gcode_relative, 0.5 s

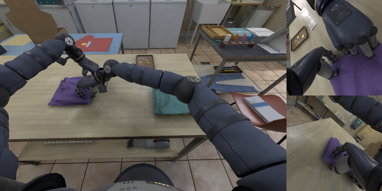R 463 309 881, -3 30 -95, -9 95 30, 24, tips 15 27 125, 24 66 126, 6 67 125, -10 40 66, -22 39 59. L 575 327 880, -3 29 -96, -10 95 29, 27, tips 15 -25 124, 24 -67 125, 6 -65 125, -10 -40 66, -22 -40 59. Base. Head 3 50. Camera 127 4 1306, 64 3 -77, 5 -100 0

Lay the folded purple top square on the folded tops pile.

T1 G91 G1 X0.0 Y6.4 Z0.3 A4.5 B0.5 C0.0 S0.4
T1 M100 (thumb) 0.0 7.4 0.3
T1 M100 (index) -0.5 -8.2 0.0
T1 M100 (middle) 0.0 -6.8 0.2
T2 G91 G1 X-0.9 Y6.3 Z-0.4 A4.6 B0.5 C0.1 S12.9
T2 M100 (thumb) 0.2 -4.8 0.0
T2 M100 (index) 0.0 6.4 0.0
T2 M100 (middle) 0.0 7.7 0.2
